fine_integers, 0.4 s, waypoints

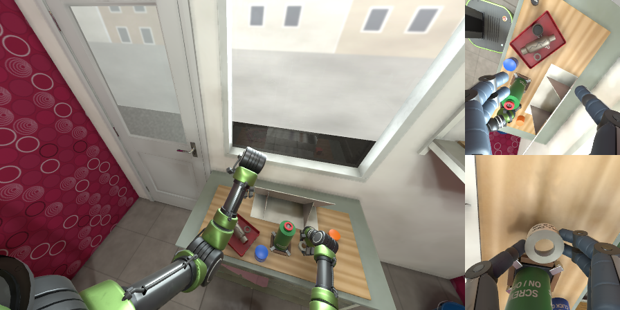R 498 -349 61, 0 0 -100, -99 -12 0, 40, tips 0 -28 144, 12 30 146, -12 30 146. L 599 -16 416, 0 0 -100, 98 18 0, 93, tips 0 56 146, 12 -55 147, -12 -54 147. Base. Camera 118 5 1022, 75 6 -66, 8 -100 0
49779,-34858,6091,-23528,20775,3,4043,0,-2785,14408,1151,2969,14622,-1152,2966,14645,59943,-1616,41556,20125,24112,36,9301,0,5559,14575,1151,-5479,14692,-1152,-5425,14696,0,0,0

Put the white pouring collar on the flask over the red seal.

49766,-34823,6732,-23564,20732,36,2579,0,360,13111,1152,316,13733,-1152,308,13756,59918,-1542,41705,20078,24162,37,9069,0,5155,14578,1152,-5111,14694,-1151,-5070,14694,-5,-2,-2
